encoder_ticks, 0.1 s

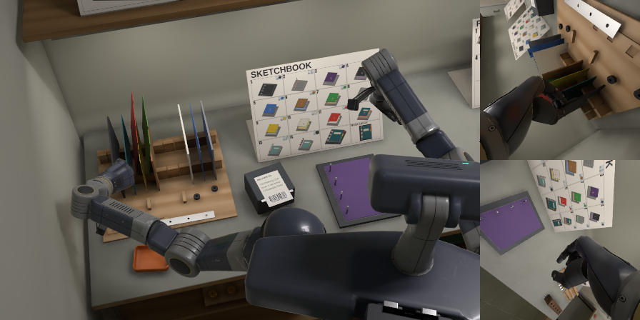R joints -23 90 -44 25 22 -99 -15, 621 19 290, -10 -65 -75, 73 47 -50, 9, tips 15 30 124, 15 64 126, 6 44 74, -10 40 66, -21 39 60. L joints 79 61 -5 30 65 -80 -161, 394 774 145, 65 57 -51, -59 79 13, 3, tips 15 -37 124, 24 -55 126, 6 -55 125, -10 -42 60, -22 -41 54. Torso joints 602. Base. Camera -494 141 1422, 61 18 -77, 23 -97 -4
1788,3070,1549,2332,2297,921,1881,9,15,30,124,15,64,126,6,44,74,-10,40,66,-21,39,60,2946,2738,1994,2388,2782,1139,222,3,15,-37,124,24,-55,126,6,-55,125,-10,-42,60,-22,-41,54,602,0,0,2048

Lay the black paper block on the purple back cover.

1788,3070,1549,2331,2297,922,1881,9,15,30,124,16,64,126,6,44,74,-10,40,66,-21,39,60,2945,2737,1995,2385,2781,1141,220,0,18,-53,118,22,-46,122,6,-47,122,-10,-42,60,-21,-41,54,602,0,0,2048
